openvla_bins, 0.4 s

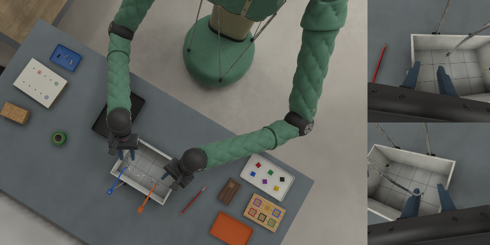R -232 142 1050, -2 72 69, -100 -2 -1, 36. L -64 241 1043, -48 52 71, -70 -72 5, 36. Camera 1174, 1 -8 -100

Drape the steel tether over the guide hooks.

127 121 125 128 128 128 84 133 125 124 128 128 128 84
